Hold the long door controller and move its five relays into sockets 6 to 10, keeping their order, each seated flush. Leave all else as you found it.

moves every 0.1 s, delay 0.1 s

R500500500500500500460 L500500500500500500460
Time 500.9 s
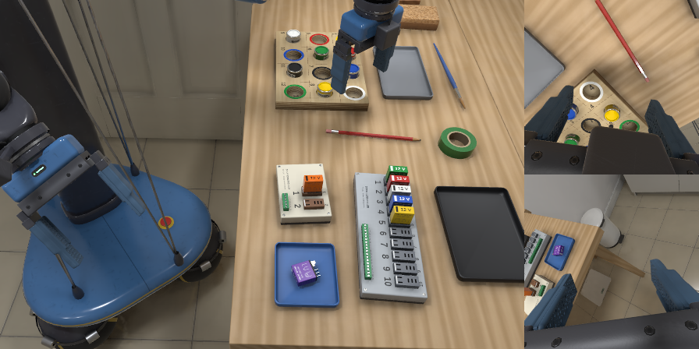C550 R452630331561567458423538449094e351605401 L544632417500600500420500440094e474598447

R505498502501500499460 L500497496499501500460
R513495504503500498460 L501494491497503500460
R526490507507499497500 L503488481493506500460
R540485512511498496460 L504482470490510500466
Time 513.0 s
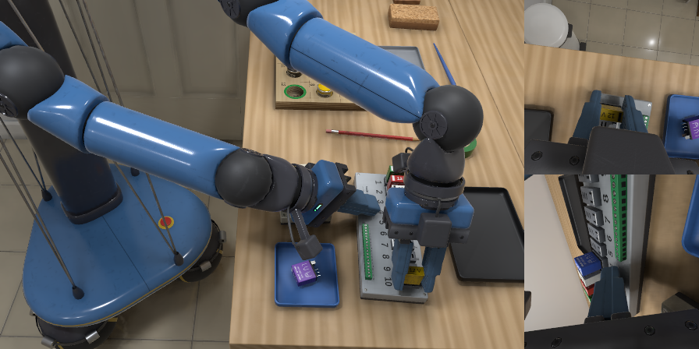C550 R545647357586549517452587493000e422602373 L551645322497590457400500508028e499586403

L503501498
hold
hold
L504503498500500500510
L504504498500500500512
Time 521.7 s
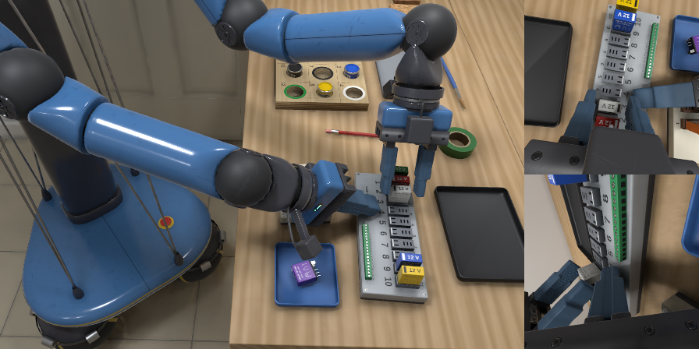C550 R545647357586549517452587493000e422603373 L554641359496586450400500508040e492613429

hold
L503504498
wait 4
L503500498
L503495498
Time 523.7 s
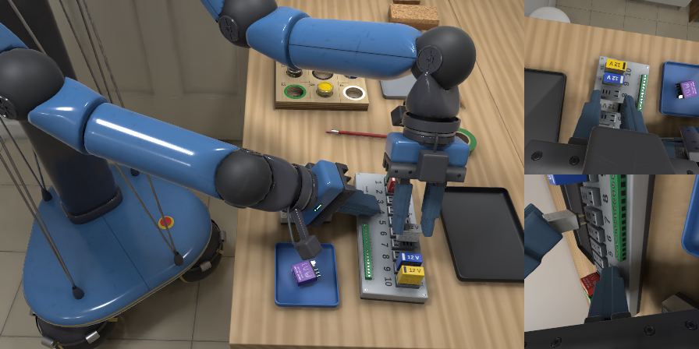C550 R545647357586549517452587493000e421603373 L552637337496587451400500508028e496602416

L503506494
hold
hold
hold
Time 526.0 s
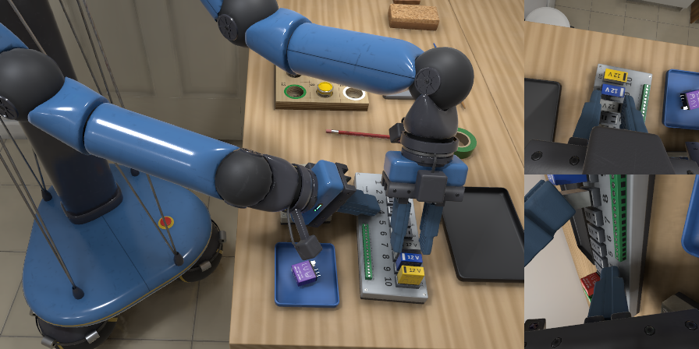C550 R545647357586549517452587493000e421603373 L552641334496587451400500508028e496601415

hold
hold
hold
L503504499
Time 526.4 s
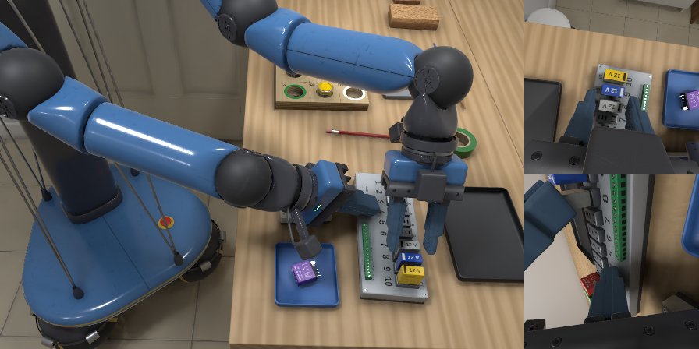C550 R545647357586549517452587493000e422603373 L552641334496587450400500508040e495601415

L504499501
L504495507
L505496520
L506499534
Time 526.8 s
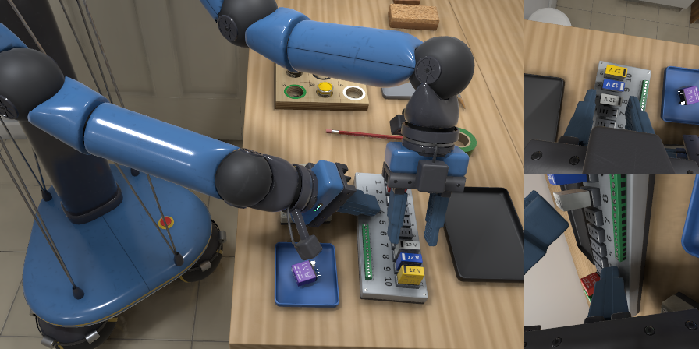C550 R545647357586549517452587493000e422603373 L552638337496587450400500508040e495602416

L507501541
L507504542
L506508538
L506510532
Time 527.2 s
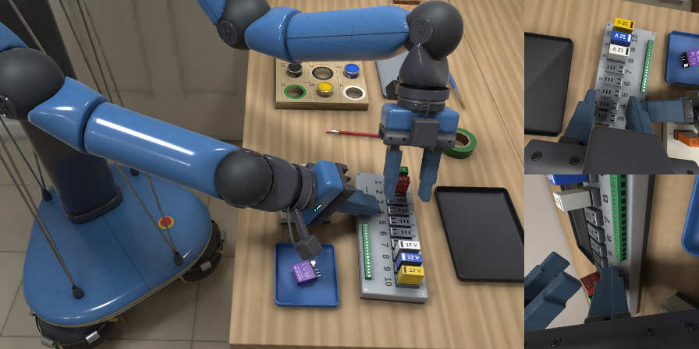C550 R545647357586549517452587493000e422603373 L554637356497587450400500507040e494610426

L505512519
L504513507
L503510500
L503506498
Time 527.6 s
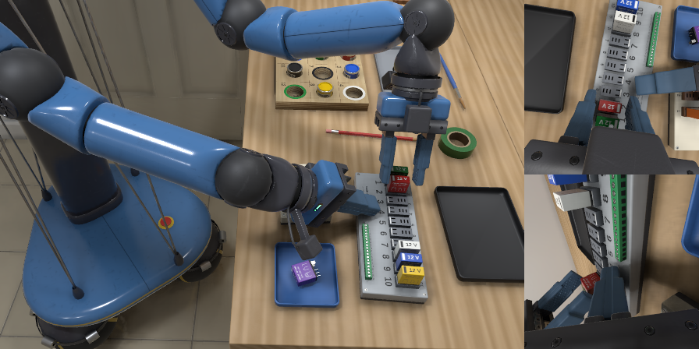C550 R545647357586549517452587493000e422603373 L554641364496587450400500508040e492614431

hold
hold
L504503498500500501460
hold
L503504497
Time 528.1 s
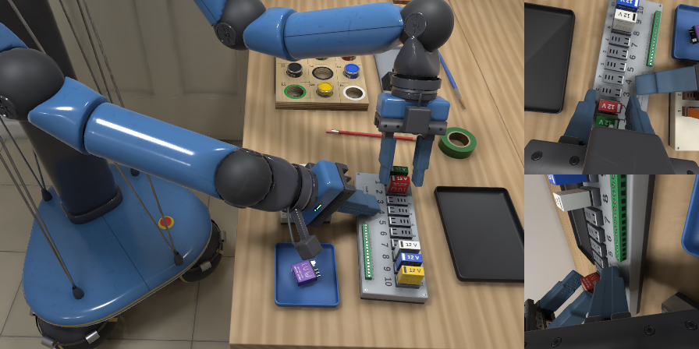C550 R545647357586549517452587493000e422603373 L554641364496587450400500508040e492614432

hold
hold
hold
hold
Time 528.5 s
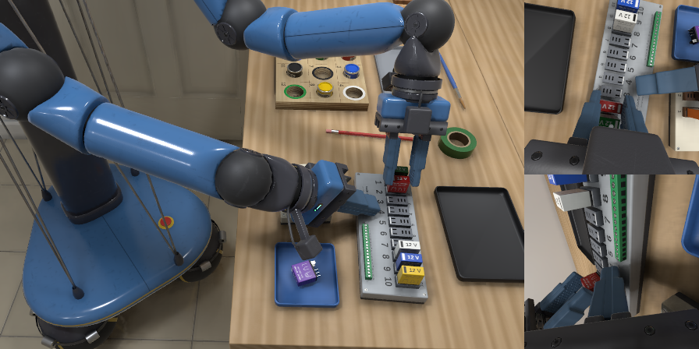C550 R545647357586549517452587493000e422603373 L554641364496587450400500508028e492614432

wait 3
L502503498
hold
hold
L502499498
L502495498
L502490498
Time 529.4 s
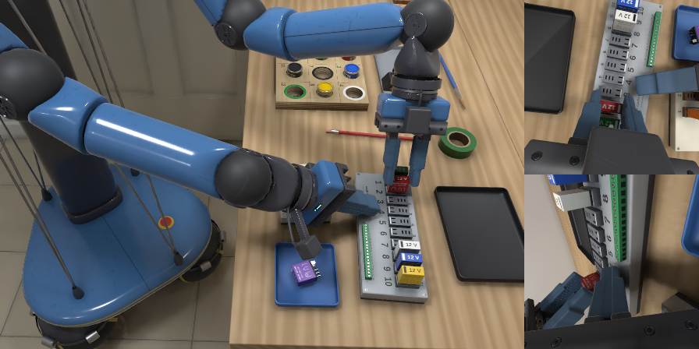C550 R545647357586549517452587493000e421603373 L554641364496587450400500508028e492615432

L502486498
L502485497
L503492495
L503500484
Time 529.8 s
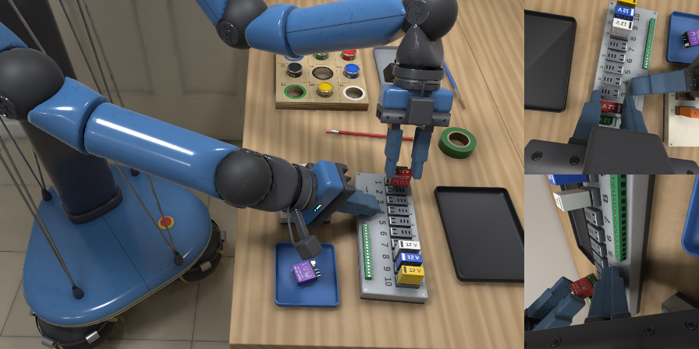C550 R545647357586549517452587493000e422602373 L554636363496587450400500508028e493613431

L502502473
L501505464
L500507457
L501509459
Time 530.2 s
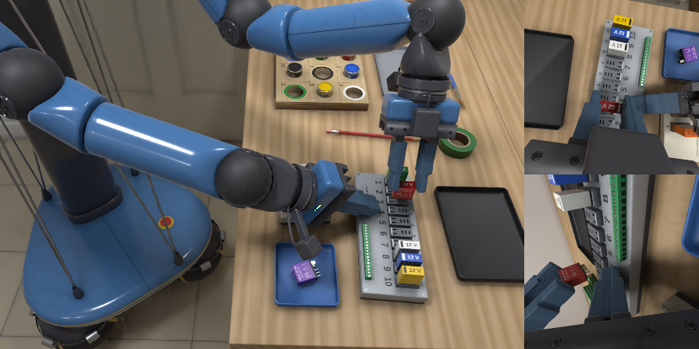C550 R545647357586549517452587493000e422603373 L553635354496587450400499508028e494610425

L501510466
L502509477
L503508487
hold
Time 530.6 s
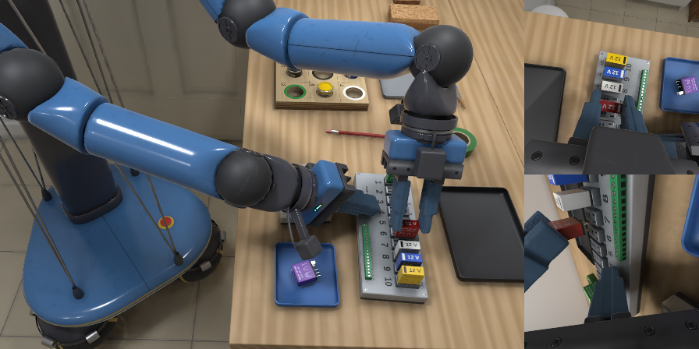C550 R545647357586549517452587493000e422603373 L552638339496587450400500508028e495604418

hold
L503504498
hold
L503505498
L503507498
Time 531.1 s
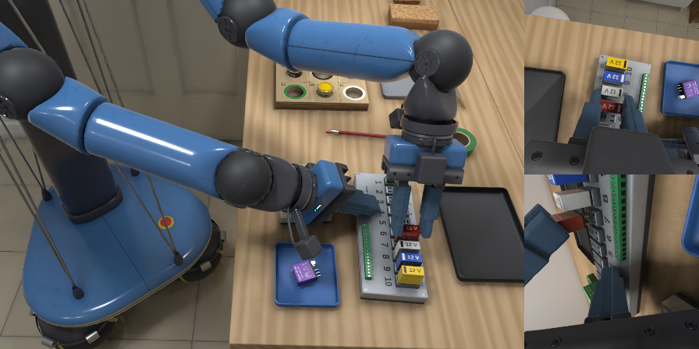C550 R545647357586549517452587493000e422603373 L552638339496587450400500508028e495604417

L503508498
L503510498
L503511498
L503510498
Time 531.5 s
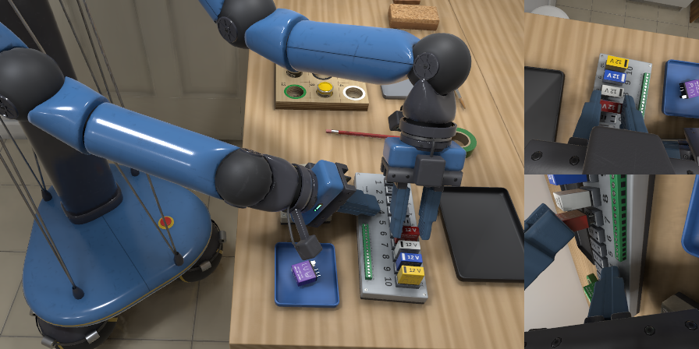C550 R545647357586549517452587493000e422603373 L552640339496586450400500508028e495604418

hold
hold
L503514498
L504519498
L504521498
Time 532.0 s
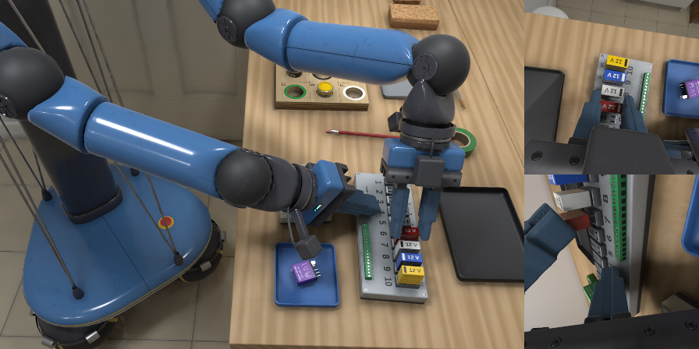C550 R545647357586549517452587493000e422602373 L552640339496586449400500508028e495604418

hold
L503510498
L503503498
L503501498
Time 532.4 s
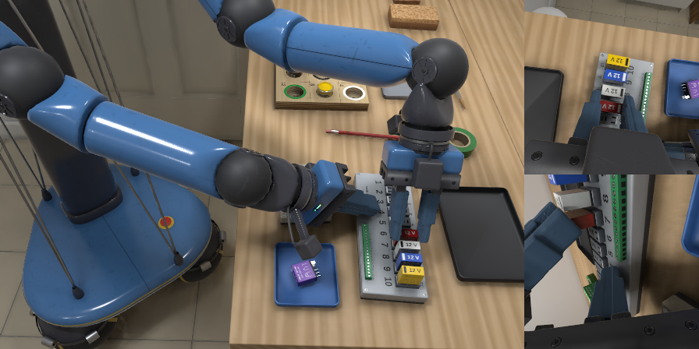C550 R545647357586549517452587493000e422602373 L552641339496586449400500508028e495604418

hold
hold
L503502498501500501510
L503503498501501501512
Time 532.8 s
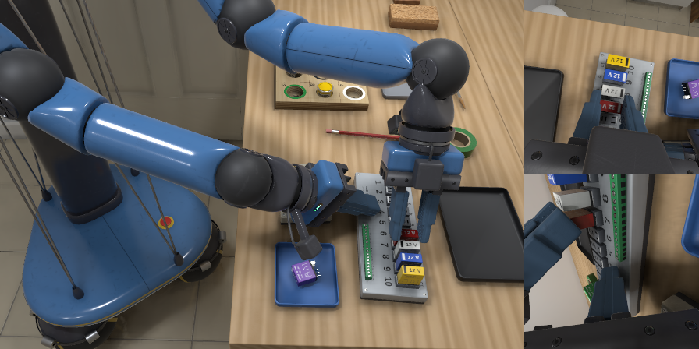C550 R545647357586549517452587493000e421603373 L552641339496586450400500508028e495604418

L503504498
hold
hold
L503503498
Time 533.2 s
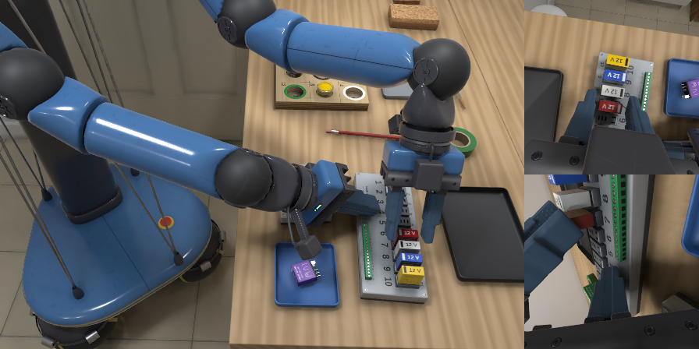C550 R545647357586549517452587493000e422603373 L552641339496587450400500508040e495604417

L503499501502500500500
L504495505503499500500
L505495517505500500500
L506498530507500500500
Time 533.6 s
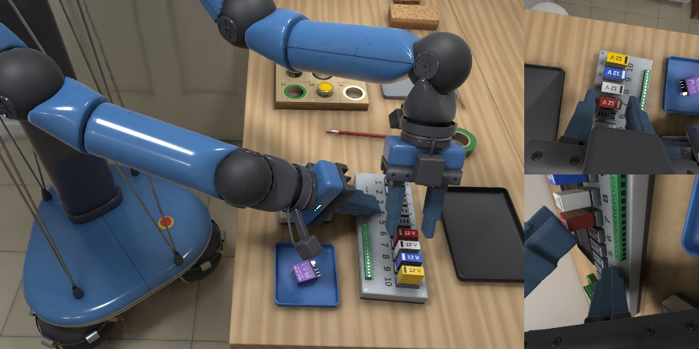C550 R545647357586549517452587493000e422603373 L552639340496588452400500508040e495604418

L506501537508500500500
L506503538508500500500
L507505539508500500500
L507508537508500500500
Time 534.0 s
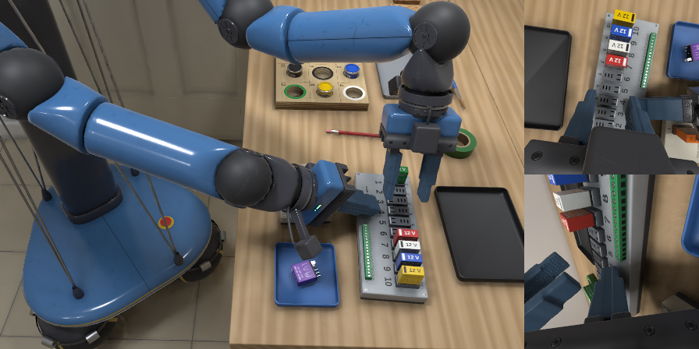C550 R545647357586549517452587493000e422603373 L553637356497592462400500508040e495608423

L506516529508500501500
L505523519507500501500
L504522509505500500500
L503515502504500500500
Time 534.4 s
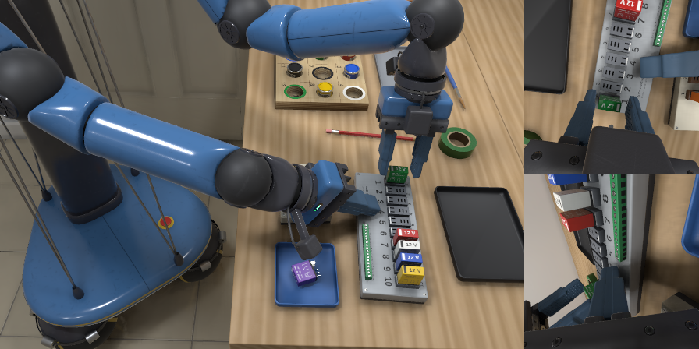C550 R545647357586549517452587493000e421603373 L554642370497596472400499508040e494611428

L503509498
hold
L503504498
hold
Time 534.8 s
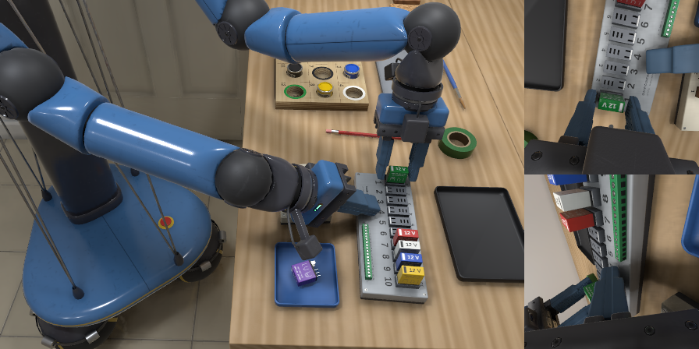C550 R545647357586549517452587493000e422603373 L555645371498597475400500508040e493612427

L503504498500500500460
hold
hold
hold
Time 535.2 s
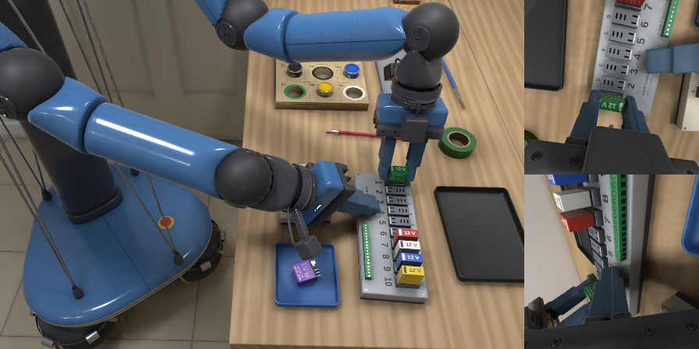C550 R545647357586549517452587493000e422603373 L555645371498597474400500508028e493612428

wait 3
L503499498
L503495498
L503491498
L502486498
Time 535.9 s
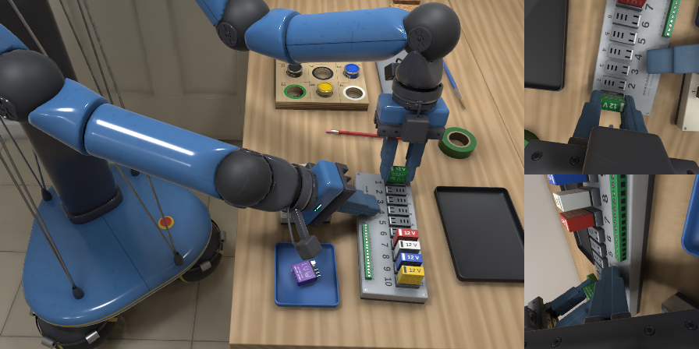C550 R545647357586549517452587493000e421603373 L555645371498597475400500508028e493612428

L502485497499501500500
L502490494
L503500485
L503503474
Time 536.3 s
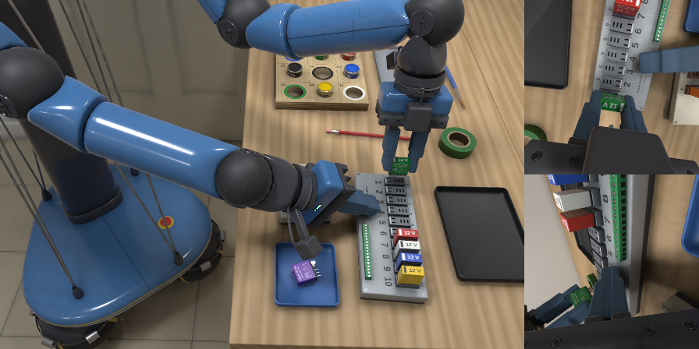C550 R545647357586549517452587493000e422602373 L554639369498597474400500508028e494610427

L501505463
L500506457
L500509459
L500510465
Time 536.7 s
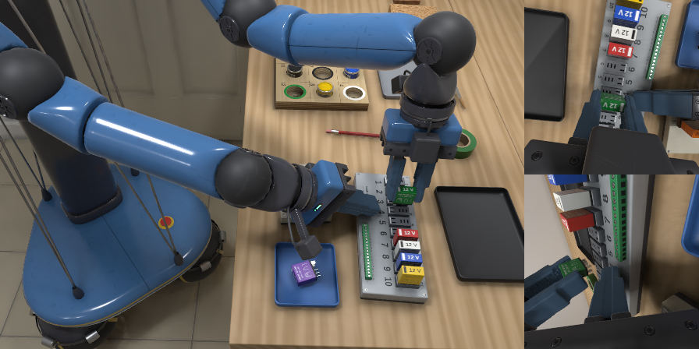C550 R545647357586549517452587493000e422603373 L553640354498597474400500509028e496604419

L501509477
L503508487
hold
L503505497
